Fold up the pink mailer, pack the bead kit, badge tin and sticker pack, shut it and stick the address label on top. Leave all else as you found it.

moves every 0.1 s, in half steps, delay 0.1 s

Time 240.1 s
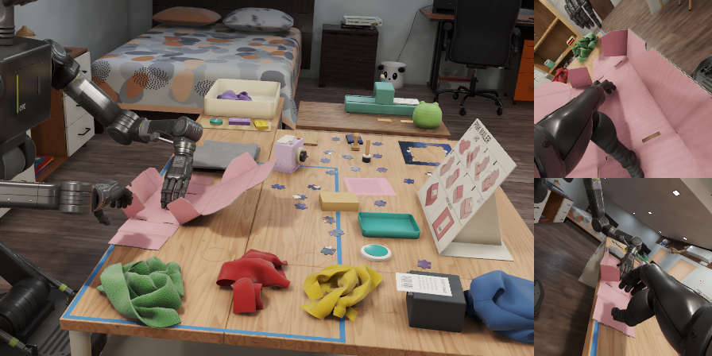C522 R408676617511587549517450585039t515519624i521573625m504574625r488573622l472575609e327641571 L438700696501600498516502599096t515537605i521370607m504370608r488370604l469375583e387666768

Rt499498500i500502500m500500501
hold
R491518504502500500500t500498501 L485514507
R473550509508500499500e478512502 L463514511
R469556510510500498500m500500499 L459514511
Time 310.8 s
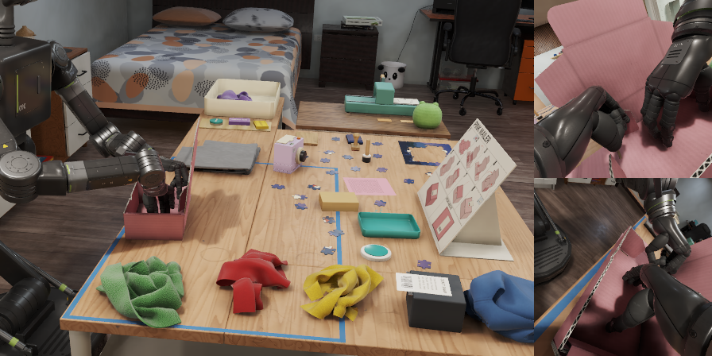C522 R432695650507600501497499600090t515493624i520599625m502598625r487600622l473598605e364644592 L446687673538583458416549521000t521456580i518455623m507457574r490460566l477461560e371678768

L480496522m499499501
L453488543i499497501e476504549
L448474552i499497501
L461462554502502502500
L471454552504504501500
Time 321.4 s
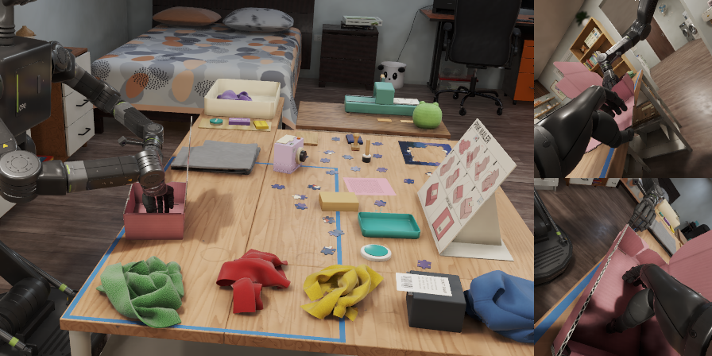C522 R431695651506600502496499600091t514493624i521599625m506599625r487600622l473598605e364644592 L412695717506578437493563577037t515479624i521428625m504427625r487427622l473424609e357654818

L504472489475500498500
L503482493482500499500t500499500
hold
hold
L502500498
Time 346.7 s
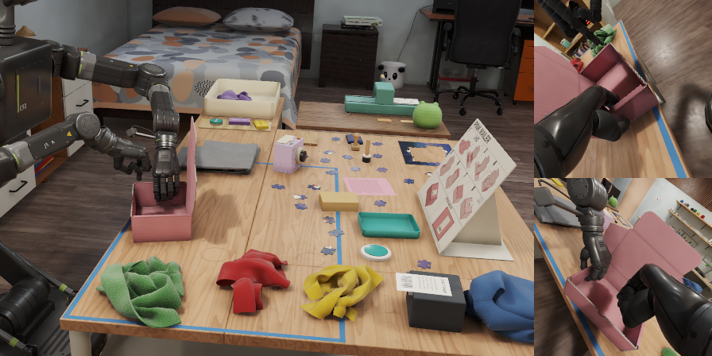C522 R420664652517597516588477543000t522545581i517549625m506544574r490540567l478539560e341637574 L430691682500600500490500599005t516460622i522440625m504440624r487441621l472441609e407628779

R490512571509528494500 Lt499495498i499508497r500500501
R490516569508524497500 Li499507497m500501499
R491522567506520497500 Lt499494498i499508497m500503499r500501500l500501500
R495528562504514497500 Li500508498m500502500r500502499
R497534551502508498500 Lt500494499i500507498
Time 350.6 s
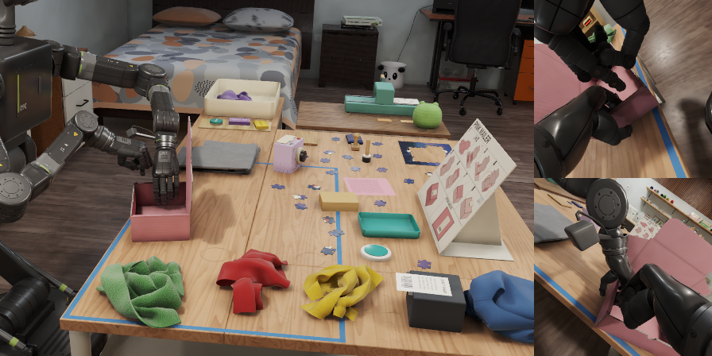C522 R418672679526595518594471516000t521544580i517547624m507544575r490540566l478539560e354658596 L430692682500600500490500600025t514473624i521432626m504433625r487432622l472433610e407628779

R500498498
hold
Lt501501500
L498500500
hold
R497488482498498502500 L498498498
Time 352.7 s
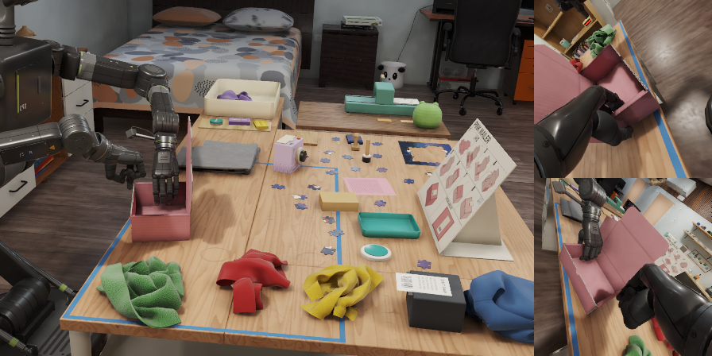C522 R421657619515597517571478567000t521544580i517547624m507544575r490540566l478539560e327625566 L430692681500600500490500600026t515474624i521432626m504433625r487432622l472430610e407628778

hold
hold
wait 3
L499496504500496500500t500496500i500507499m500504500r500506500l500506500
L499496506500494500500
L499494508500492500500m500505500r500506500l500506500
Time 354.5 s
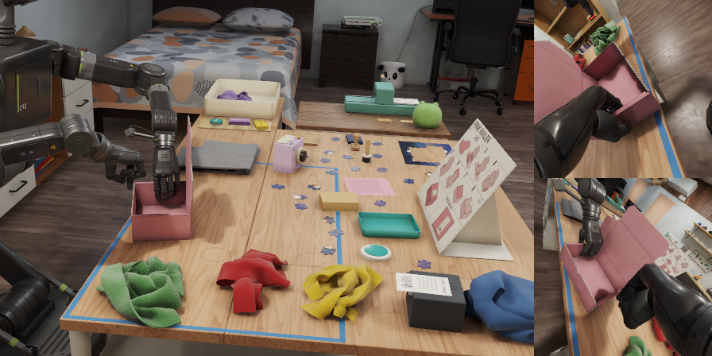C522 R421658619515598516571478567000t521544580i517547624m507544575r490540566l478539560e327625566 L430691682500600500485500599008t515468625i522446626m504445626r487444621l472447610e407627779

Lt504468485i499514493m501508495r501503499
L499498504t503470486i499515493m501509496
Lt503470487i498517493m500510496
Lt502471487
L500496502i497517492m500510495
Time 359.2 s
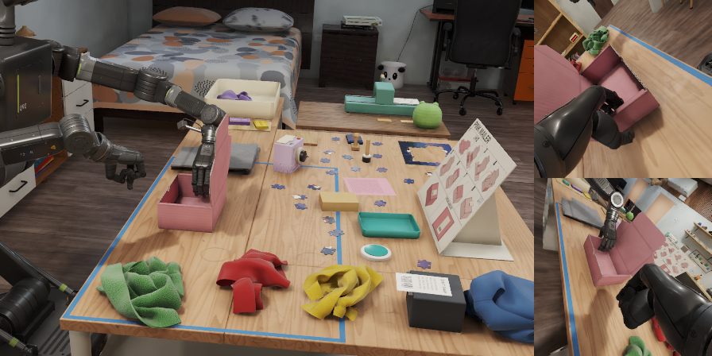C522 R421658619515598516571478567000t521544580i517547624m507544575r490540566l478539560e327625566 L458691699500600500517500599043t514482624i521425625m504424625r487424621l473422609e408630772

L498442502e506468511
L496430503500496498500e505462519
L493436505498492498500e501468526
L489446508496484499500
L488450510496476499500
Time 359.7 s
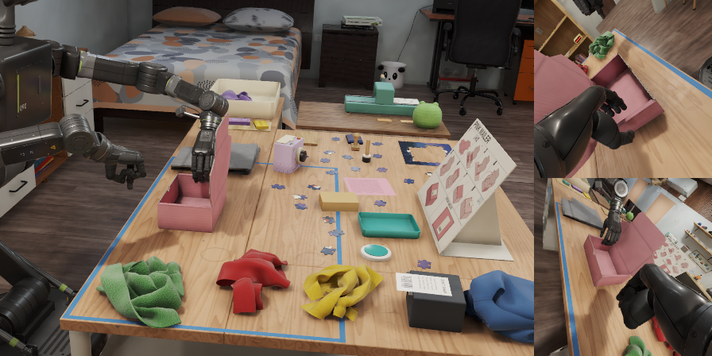C522 R421657619515598516571478567000t521544580i517547624m507544575r490540566l478539560e327625566 L458679699501600499514500599043t514482624i521425625m504424625r487424621l473422609e408624776

L486456513495470497500
L484460515493468497500
L480462516491466497500
L479466518491464497500
L479468520491464497500e477472553
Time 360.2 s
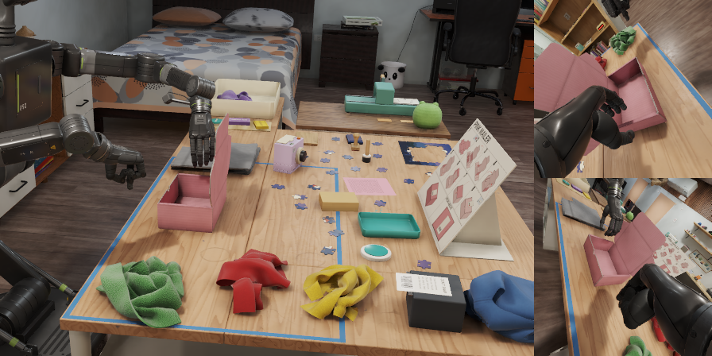C522 R421658619515598516571478567000t521544580i517547624m507544575r490540566l478539560e327625566 L454668702504600495488505599043t514482624i521425625m504424625r487424621l473422609e404618790

L478472522491464497500
L476474525491464497500
L474476527491464497500
L474478527492464499500
L476480527492464499500
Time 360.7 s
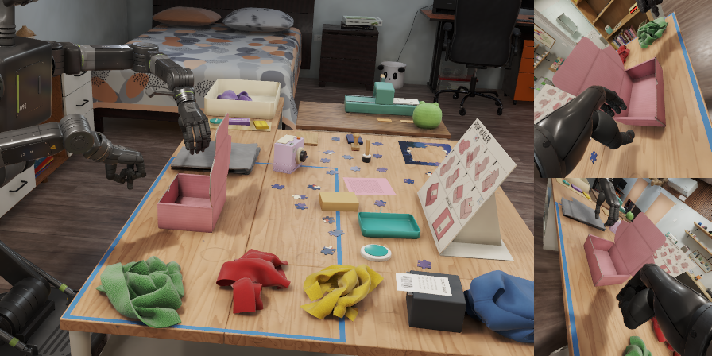C522 R421658619515598516571478567000t521544580i517547624m507544575r490540566l478539560e327625566 L449661708510599490457513589043t514482624i521425625m504424625r487424621l473422609e397612803

L477480529492462499500
L475480529492464499500
L474480527490464500500
L476482525492466499500
L485488517494478499500
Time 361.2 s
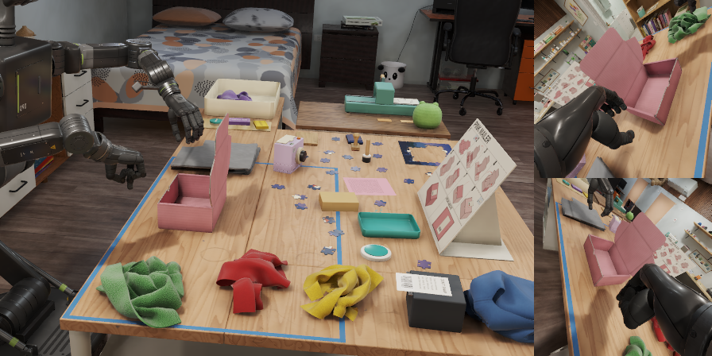C522 R421658619515598516571478567000t521544580i517547624m507544575r490540566l478539560e327625566 L443656714515598486431520569043t514482624i521425625m504424625r487424621l473422609e390612812

L495494507498492500500
L498498502
hold
Ri500502500
Rt499500508i499510503m499500504r500500501
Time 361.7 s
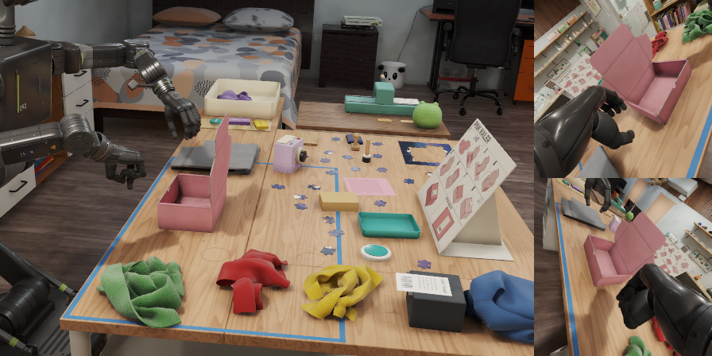C522 R422658619515598516571478567000t521544580i517547624m507544575r490540566l478539560e327625566 L441655716516598485424522562043t514482624i521425625m504424625r487424621l473422609e388612813

Rt498492529i497529505m499501520r500499513l500498505 L498498500
Rt495468543i498546503m498522541r499507537l500500526
Rt495450535i504548498m498555545r498544553l496525546
Rt496451516i505531496m499554530r498561542l493559539
Rt498471501i504516496m500537509r499553518l494563517
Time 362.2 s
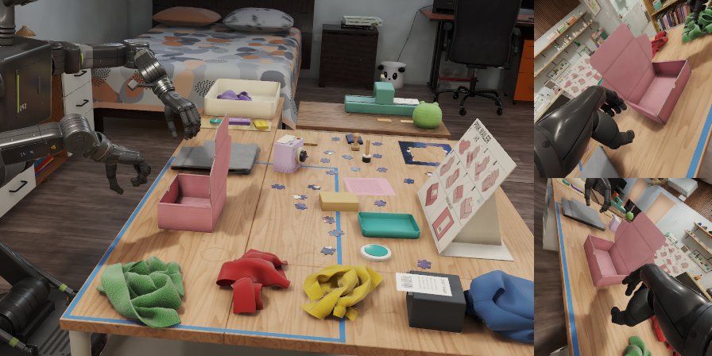C522 R421658619515598516571478567063t516508625i518596627m504577623r488560615l476547598e327625566 L441655716516598485424522562043t514482624i521425625m504424625r487424621l473422609e388612813

Rt499487498i502506498m500519500r500531501l498539499
Rr500514498l501514495
Rl501506497
hold
hold
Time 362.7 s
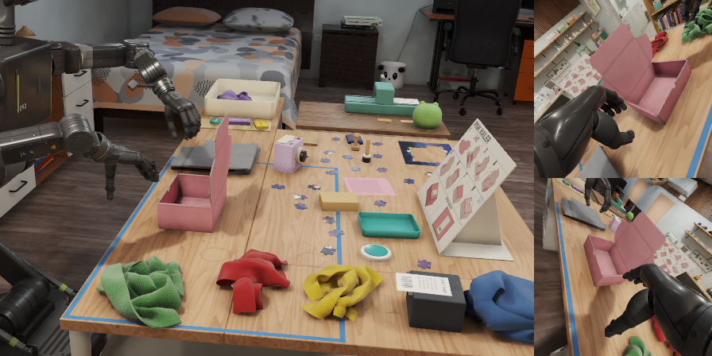C522 R421658619515598516571478567096t515488623i521602625m504606626r488607622l472602603e327625566 L441655716516598485424522562043t514482624i521425625m504424625r487424621l473422609e388612813

E510498
E534493
E567486
E600479
E622474
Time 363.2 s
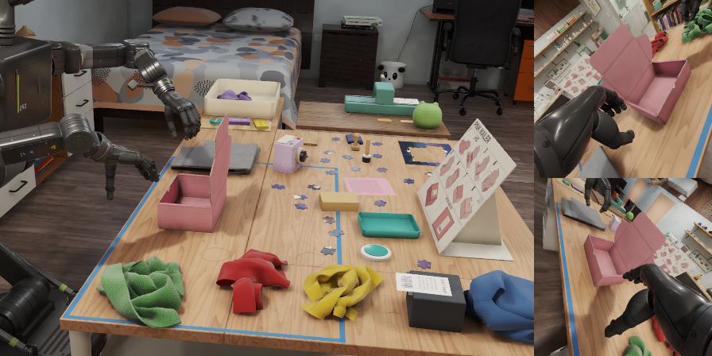C522 R421658619515598516571478567096t515487623i521602625m504606626r488607622l472604603e327625566 L441655716516598485424522562043t514482624i521425625m504424625r487424621l473422609e388612813

E630473
E620475
E594480
E558488
hold
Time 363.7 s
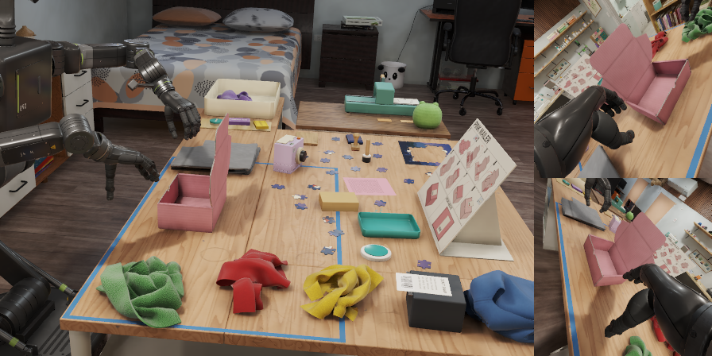C522 R421658619515598516571478567096t515487623i521602625m504606626r488607622l472604603e327625566 L441655716516598485424522562043t514482624i521425625m504424625r487424621l473422609e388612813

hold
hold
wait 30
E496500
E478503
E447506
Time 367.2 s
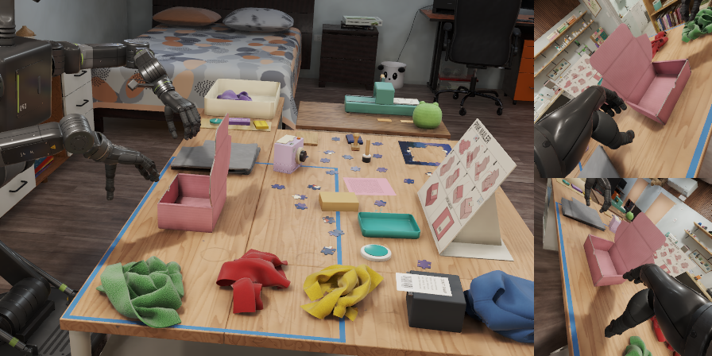C522 R421658619515598516571478567096t515487623i521602625m504606626r488607622l472604603e327625566 L441655716516598485424522562043t514482624i521425625m504424625r487424621l473422609e388612813

E412511
E385514
E371516
E374516
E393514
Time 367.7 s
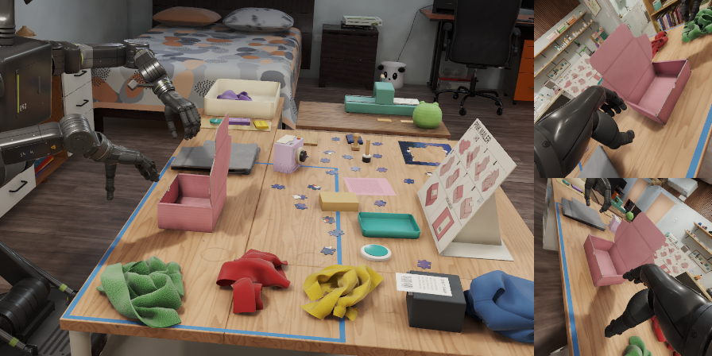C522 R421658619515598516571478567096t515487623i521602625m504606626r488607622l472604603e327625566 L441655716516598485424522562043t514482624i521425625m504424625r487424621l473422609e388612813

E427509
hold
hold
hold
hold
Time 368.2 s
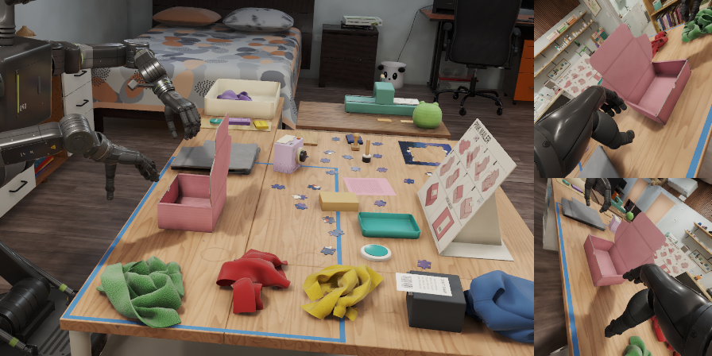C522 R421658619515598516571478567096t515487623i521602625m504606626r488607622l472604603e327625566 L441655716516598485424522562043t514482624i521425625m504424625r487424621l473422609e388612813

hold
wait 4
B500502500
B500505500
B500511501
B499517501
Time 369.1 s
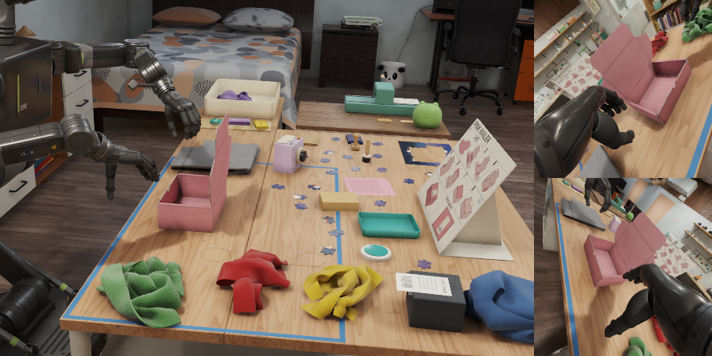C522 R422658620515598516571478567096t515487623i521602625m504606626r488607622l472604603e327625567 L441655717516598485424522562043t514482624i521425625m504424625r487424621l473422609e388612814

B499523502
B499528502
B499533502
B499538502
B499543503
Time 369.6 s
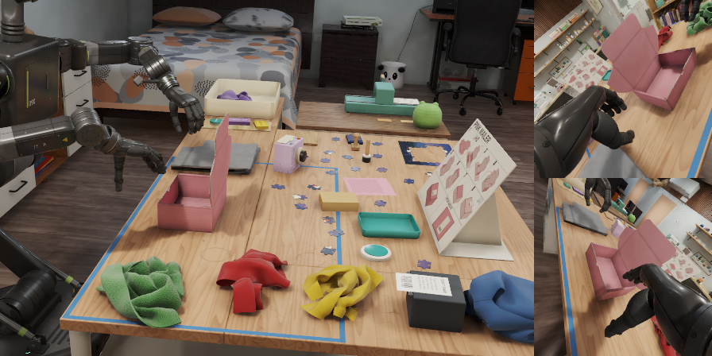C522 R424658635515598516570478568096t515487623i521602625m504606626r488607622l472604603e330625580 L443655732516598485424522561043t514482624i521425625m504424625r487424621l473422609e389612827

B499548503
B498552503
B498556503
B498560504
B498563504
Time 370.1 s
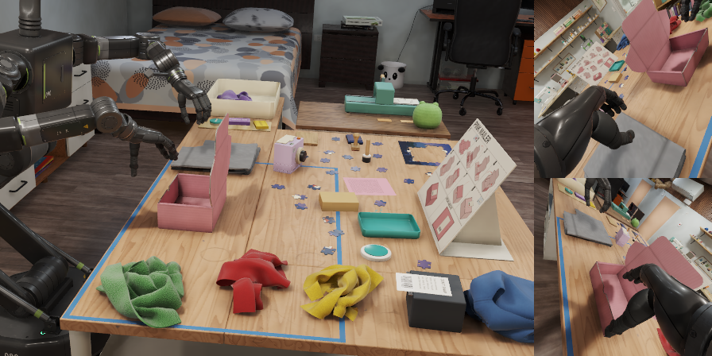C522 R428658663515598517569478569096t515487623i521602625m504606626r488607622l472604603e335625605 L446655761516598486423522560043t514482624i521425625m504424625r487424621l473422609e391612854

B498566504
B498568504
B497570504
B497572504
B497574505
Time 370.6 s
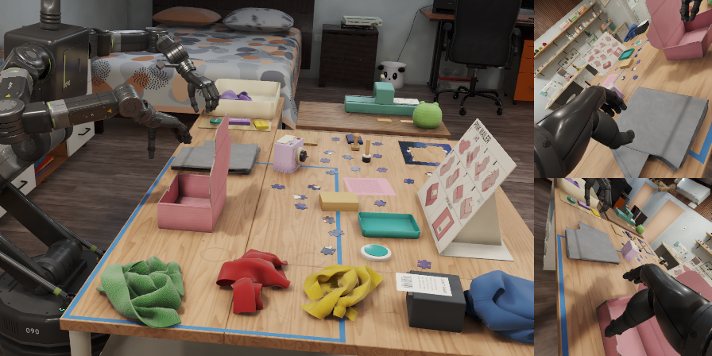C522 R434658701514598517568478570096t515487623i521602625m504606626r488607622l472604603e341625641 L450655798516598486422522559043t514482624i521425625m504424625r487424621l473422609e394612890

B498575505
B498575505
B498576504
B497575504
B497575505
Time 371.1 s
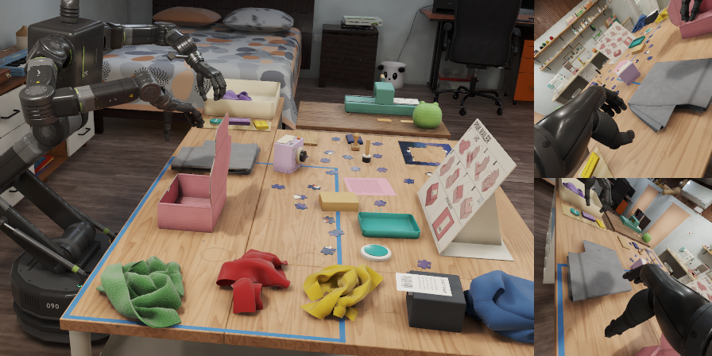C522 R439658742514598517567478571096t515487623i521602625m504606626r488607622l472604603e347625680 L453655840517598486421522558043t514482624i521425625m504424625r487424621l473422609e396612930

B497572505
B498571505
B498569504
B498566504
B498563504
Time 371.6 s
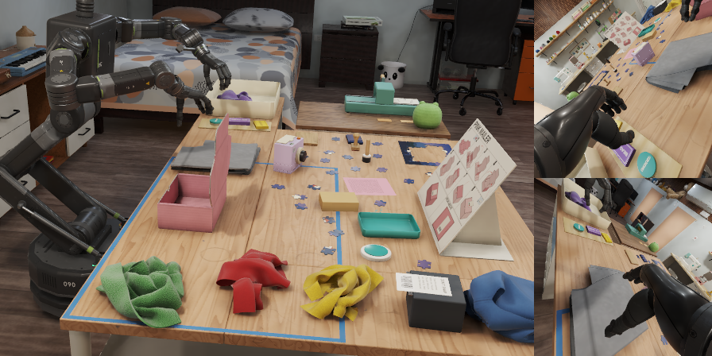C522 R443658782514598517566478572096t515487623i521602625m504606626r488607622l472604603e352625719 L456655880517598486420522557043t514482624i521425625m504424625r487424621l473422609e397612970

B498560504
B498556503
B498553503
B498548503
B499544503
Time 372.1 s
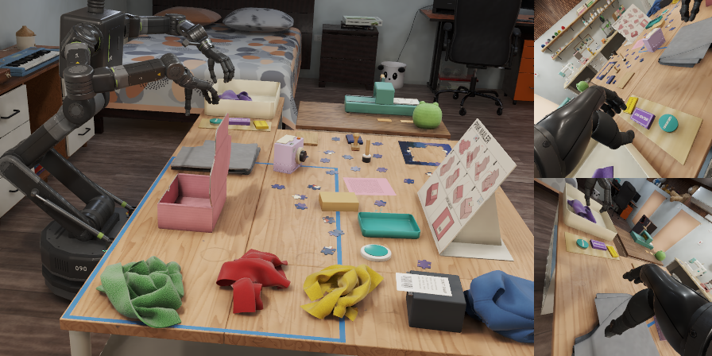C522 R446657814513598517565478573096t515487623i521602625m504606626r488607622l472604603e356625751 L457655912517598486420522555043t514482624i521425625m504424625r487424621l473422609e397612999

B499539502
B499534502
B499528502
B499523501
B499518501
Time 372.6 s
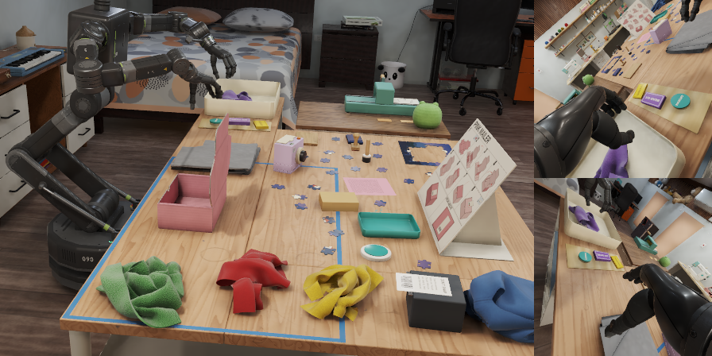C522 R447657834513598517564478573096t515487623i521602625m504606626r488607622l472604603e358625771 L458655932517598486419522555043t514482624i521425625m504424625r487424621l473422609e397612999

B500512501
B500506501
hold
hold
hold
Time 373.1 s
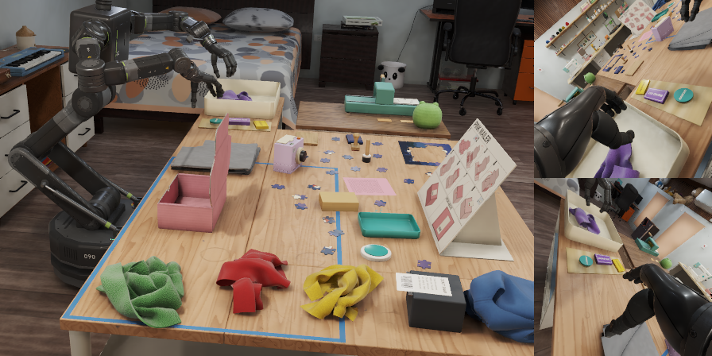C522 R448658838513598517564478574096t515487623i521602625m504606626r488607622l472604603e359625777 L458655936517598487419522555043t514482624i521425625m504424625r487424621l473422609e397612999

hold
hold
hold
hold
hold
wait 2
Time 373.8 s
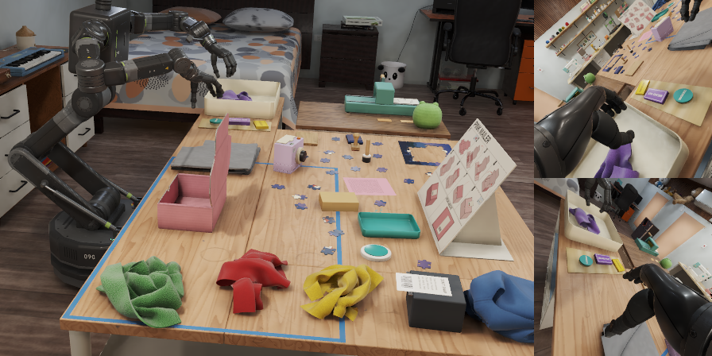C522 R448658838513598517564478573096t515487623i521602625m504606626r488607622l472604603e359625776 L458655936517598487419522555043t514482624i521425625m504424625r487424621l473422609e397612999

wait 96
R517500537498488500500t500510501i500497500m500495499r500495500l500496502
R536504575494476501500
R548508596492470503500t500508501m500495500l500496502
R548508594492470503500m500494500r500496500l499499501
R548504592494470501500r500496500
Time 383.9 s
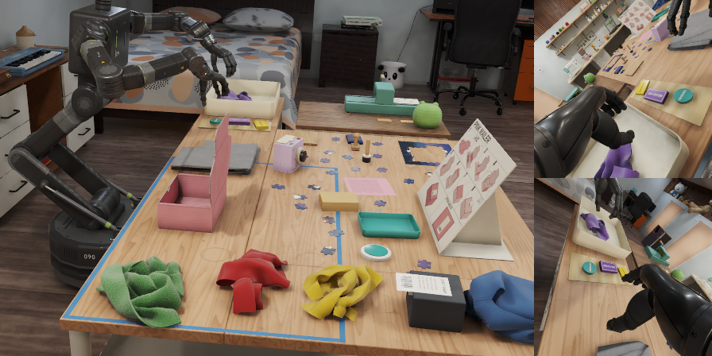C522 R455659852509598516552482584086t515497624i520595627m504601625r488602622l473597606e372631783 L458655936517598487419522555043t514482624i521425625m504424625r487424621l473422609e397612999

R544504591494470501500i501505498r500496500
R544504593494470501500t500506501m500500501e589500577
R546506590494472501500t501500500i501507498m500500501
R546506589494472501500t500499500i500504498
R544508591494472501500m500499500
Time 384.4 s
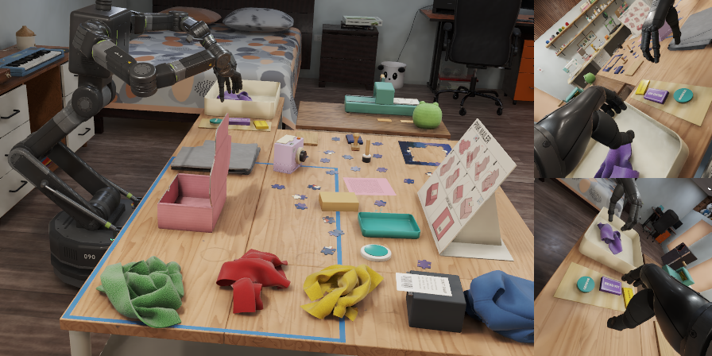C522 R467661876504599512527487595083t515499625i521597627m504597626r488598622l472598606e396633803 L458655936517598487419522555043t514482624i521425625m504424625r487424621l473422609e397612999

R541512583494474501500i500502499
R538520575494476501500
R531530562496480500500
R524542550498484498500t500503500i500507498
R515560531498490498500t500512501i500503499m500497499
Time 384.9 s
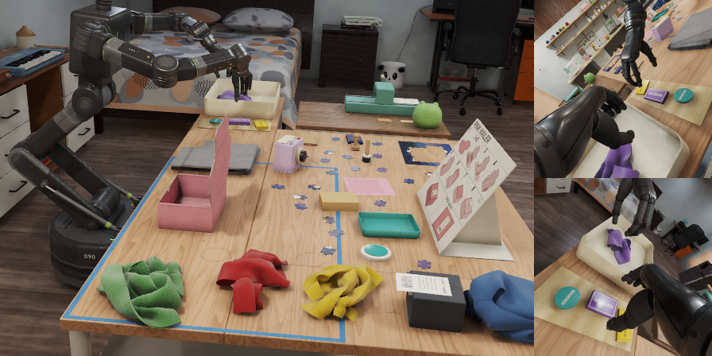C522 R477667896500600508506492600083t515497624i521595627m504597626r488598622l472598606e412630829 L458655937517598487419522555043t514482624i521425625m504424625r487424621l473422609e397612999

R505568516498494498500t501521501i500497501m500495500
R500548504t501521501i500493502m500494500
Rt500490499i500502498m500503500
Ri500504498
Ri500506497m500505500
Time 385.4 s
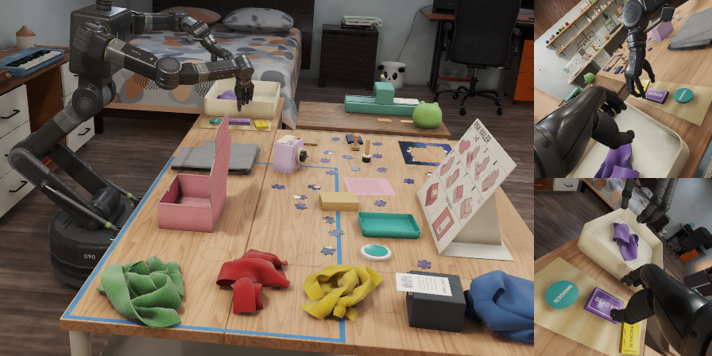C522 R479679900500600507502493600067t515510626i521591628m504594625r488598622l472598606e413634838 L458655936517598487419522555043t514482624i521425625m504424625r487424621l473422609e397612999

hold
hold
Rt500499500
R498496496
hold
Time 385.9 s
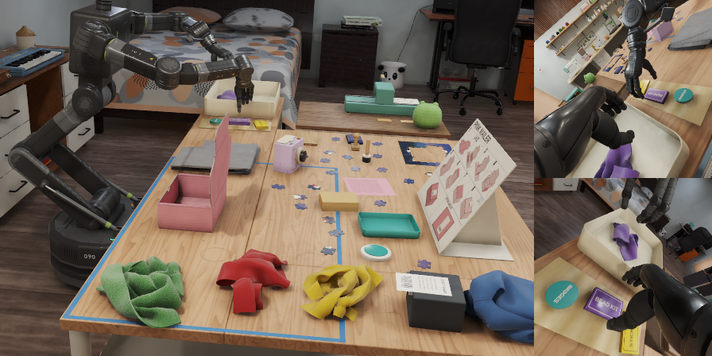C522 R479678899500600507502493600084t515497624i521597625m504597625r488598622l472598606e413634838 L458655937517598487419522555043t514482624i521425625m504424625r487424621l473422609e397612999

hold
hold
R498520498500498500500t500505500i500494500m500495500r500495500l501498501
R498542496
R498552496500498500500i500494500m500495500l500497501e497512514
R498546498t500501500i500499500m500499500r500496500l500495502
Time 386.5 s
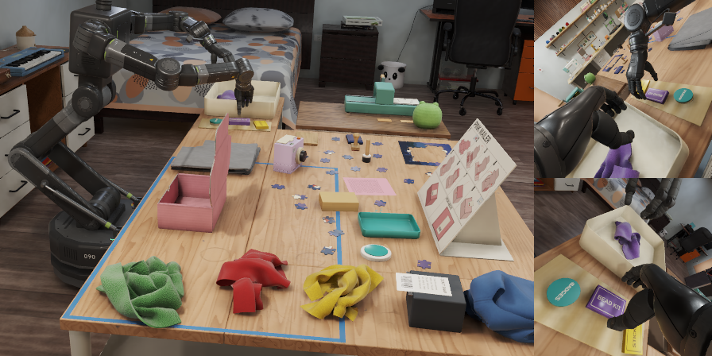C522 R479683899500600507501493600077t515501625i521592625m504593625r488594622l472596606e412636839 L458655937517598487419522555043t514482624i521425625m504424625r487424621l473422609e397612999

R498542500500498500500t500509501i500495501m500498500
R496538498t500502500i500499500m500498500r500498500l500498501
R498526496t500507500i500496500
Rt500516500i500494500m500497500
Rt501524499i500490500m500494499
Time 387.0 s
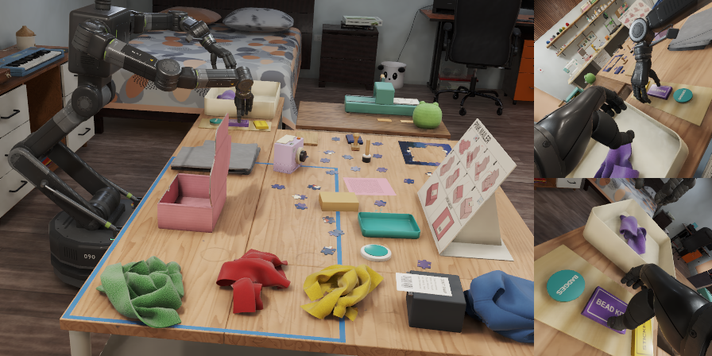C522 R479690899501600505500495600073t515501624i521588625m504590625r488590622l472592608e412637843 L458654937517598486419522555043t514482624i521425625m504424625r487424621l473422609e397612999

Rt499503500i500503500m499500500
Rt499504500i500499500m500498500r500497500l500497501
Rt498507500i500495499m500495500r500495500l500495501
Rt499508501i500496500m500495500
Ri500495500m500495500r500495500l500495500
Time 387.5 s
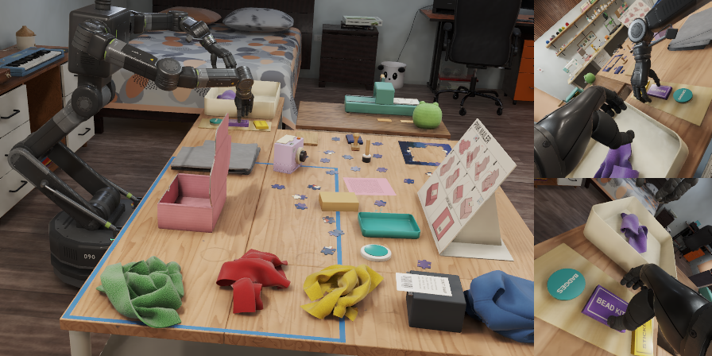C522 R479690899500600504500496600066t516503624i521582625m504586625r488588622l472589609e413636843 L458655936517598487419522555043t514482624i521425625m504424625r487424621l473422609e397612999

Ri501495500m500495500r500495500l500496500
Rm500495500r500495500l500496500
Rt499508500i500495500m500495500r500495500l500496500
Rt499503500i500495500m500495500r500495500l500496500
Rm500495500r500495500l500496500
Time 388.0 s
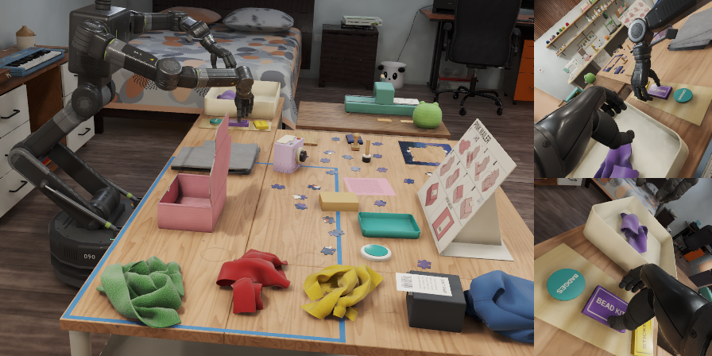C522 R479690899500600504500496600058t516503624i521574625m504578625r488581622l472582609e413636843 L458654937517598486419522555043t514482624i521425625m504424625r487424621l473422609e397612999

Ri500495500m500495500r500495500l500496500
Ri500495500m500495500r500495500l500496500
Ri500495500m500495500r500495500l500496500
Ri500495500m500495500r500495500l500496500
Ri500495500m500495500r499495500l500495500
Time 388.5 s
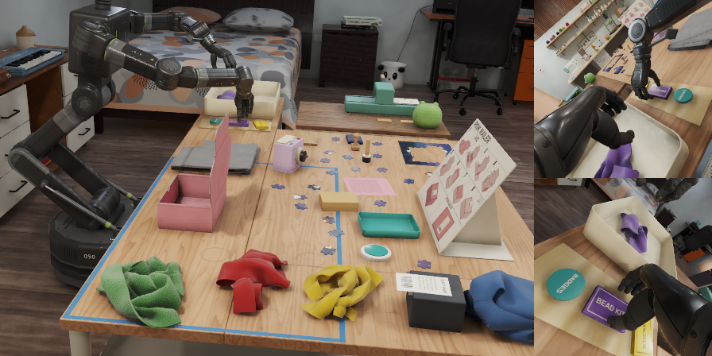C522 R479690899500600504500496600050t517503624i521566625m504570625r488573622l472576609e413636843 L458654937517598486419522555043t514482624i521425625m504424625r487424621l473422609e397612999

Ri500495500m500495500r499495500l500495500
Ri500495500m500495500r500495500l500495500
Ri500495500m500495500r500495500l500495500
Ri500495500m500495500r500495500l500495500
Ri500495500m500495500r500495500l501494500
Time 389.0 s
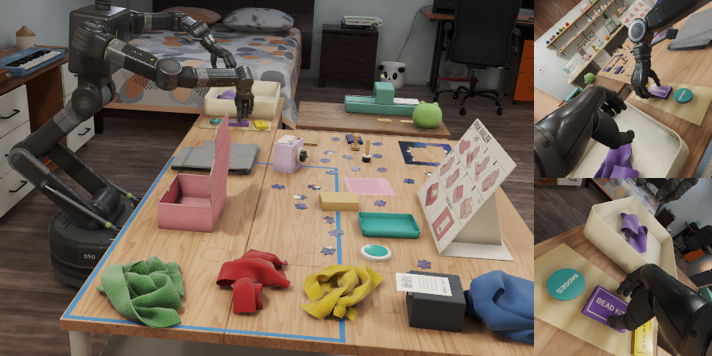C522 R479690899501600504500496600043t517503624i521559625m504562625r487565622l472568609e413636843 L458654937517598487419522555043t514482624i521425625m504424625r487424621l473422609e397612999

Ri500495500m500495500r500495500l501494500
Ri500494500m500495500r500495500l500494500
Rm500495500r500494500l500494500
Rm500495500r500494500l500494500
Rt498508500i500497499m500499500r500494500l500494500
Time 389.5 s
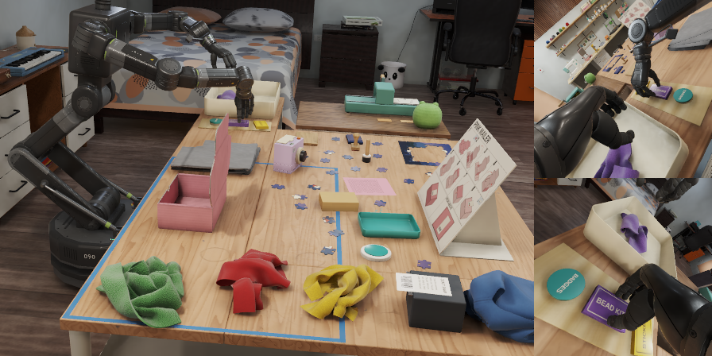C522 R479690899501600504500496600035t517503624i521552626m504555625r487557622l472559609e413636843 L458654937517598487419522555043t514482624i521425625m504424625r487424621l473422609e397612999

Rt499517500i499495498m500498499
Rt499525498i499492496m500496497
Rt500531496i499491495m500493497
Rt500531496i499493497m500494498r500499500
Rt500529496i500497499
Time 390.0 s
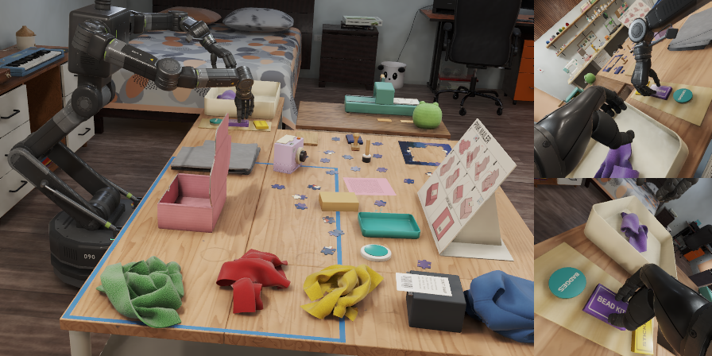C522 R479690898500600503500497600022t517508624i520542622m504549623r487551622l472553609e413636843 L458654936517598487419522555043t514482624i521425625m504424625r487424621l473422609e397612999

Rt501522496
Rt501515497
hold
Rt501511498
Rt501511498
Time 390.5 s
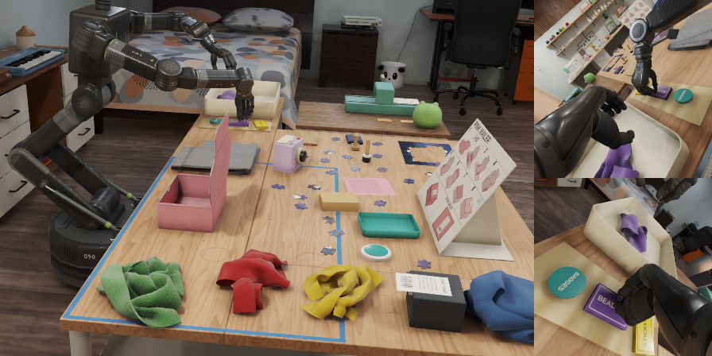C522 R479691898500600505500495600000t516531621i521541622m504545622r487551622l472553609e412637843 L458654936517598487419522555043t514482624i521425625m504424625r487424621l473422609e397612999

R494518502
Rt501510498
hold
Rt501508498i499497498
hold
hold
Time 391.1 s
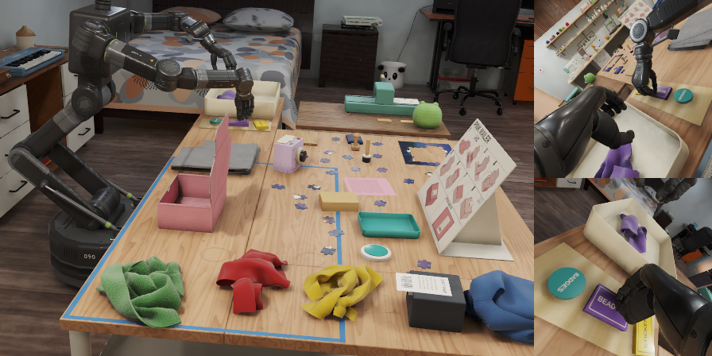C522 R479691899500600506500494600000t516534621i521544623m504545622r487551622l472553609e412637842 L458654936517598487419522555043t514482624i521425625m504424625r487424621l473422609e397612999

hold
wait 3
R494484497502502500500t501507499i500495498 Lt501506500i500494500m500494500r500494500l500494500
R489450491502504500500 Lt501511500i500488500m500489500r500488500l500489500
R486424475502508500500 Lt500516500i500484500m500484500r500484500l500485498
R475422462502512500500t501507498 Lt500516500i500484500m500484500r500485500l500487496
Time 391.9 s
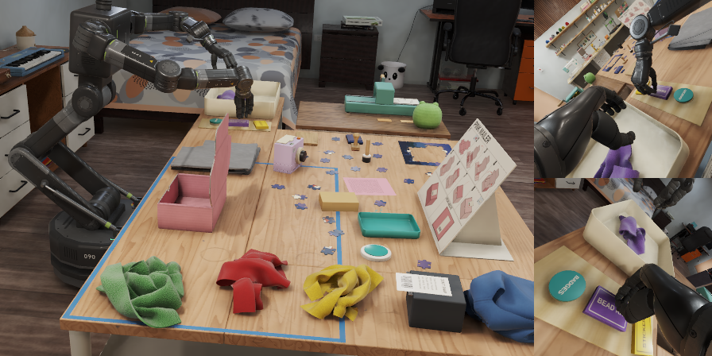C522 R478687898500600506501494600000t515535621i521545623m504545622r487551622l472553609e412637839 L459655937517598486419522555053t515487624i521419625m504419625r487419621l472416610e397612999

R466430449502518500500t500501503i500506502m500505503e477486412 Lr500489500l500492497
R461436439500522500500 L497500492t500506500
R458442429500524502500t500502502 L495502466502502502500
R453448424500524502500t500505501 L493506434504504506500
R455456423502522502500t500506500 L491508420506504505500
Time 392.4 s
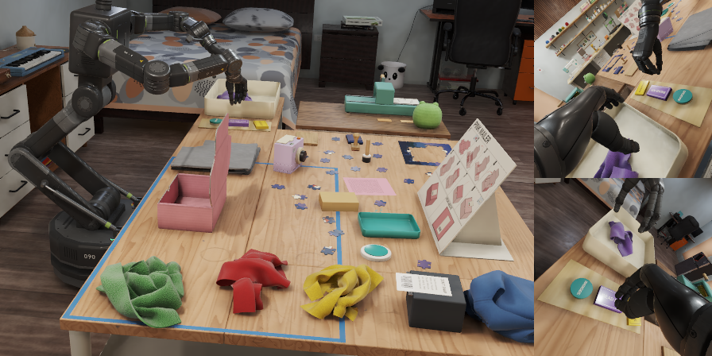C522 R470669885502600506518493598000t515536624i521550625m504550625r487551622l472553609e405633816 L458655934517598487419521555085t515503624i521403625m504403625r487402622l472403606e399613999

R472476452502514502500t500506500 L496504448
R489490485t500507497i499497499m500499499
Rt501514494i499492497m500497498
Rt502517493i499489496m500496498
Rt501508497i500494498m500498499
